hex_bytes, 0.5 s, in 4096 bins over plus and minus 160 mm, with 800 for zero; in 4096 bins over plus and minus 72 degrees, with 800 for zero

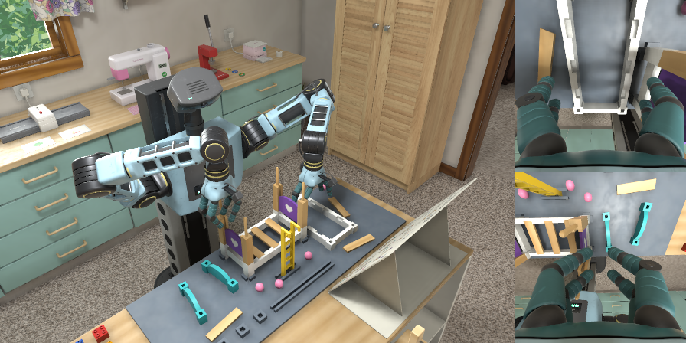R -122 690 797, -2 100 -1, -76 -2 -65, 20, tips 19 -18 131, 19 18 131, -19 18 131, -19 -18 131. L 146 830 1031, 0 100 0, -75 0 -66, 112, tips 19 70 128, 19 -69 129, -19 -69 129, -19 69 129. Base. Camera 923, -2 57 82, 100 4 0

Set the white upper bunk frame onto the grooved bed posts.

8CEC049638148077FED128008008008008008008008008008008008007FB80D84B800800800000800800800800800800800800800800800800800800800
